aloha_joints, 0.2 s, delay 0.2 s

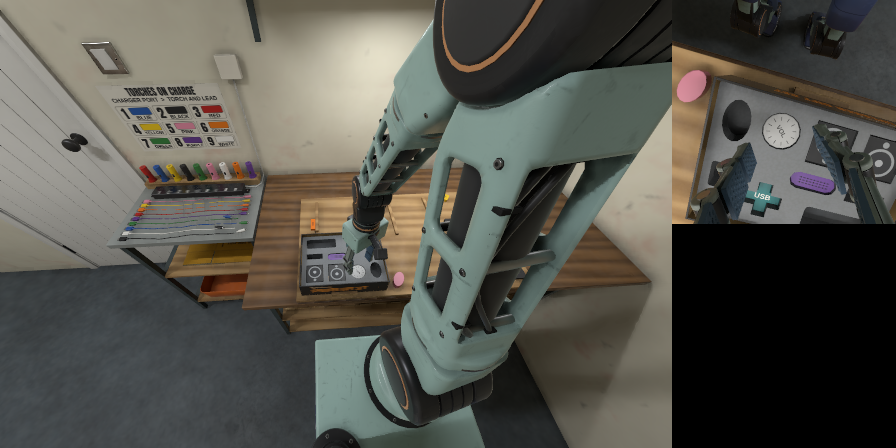R joints -12 10 -5 142 2 27 -26, 317 38 141, 0 0 -100, -52 86 0, 63. Torso joints 393. Base. Camera -4 130 724, 62 -4 -78, -7 -100 0
[-0.208, 0.181, -0.083, 2.484, 0.039, 0.479, -0.450, 0.46, 0.393, 0.000, 0.000, 0.000]

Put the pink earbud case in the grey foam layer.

[0.034, 0.170, -0.099, 2.501, 0.021, 0.472, -1.000, 0.47, 0.393, 0.000, 0.000, 0.000]
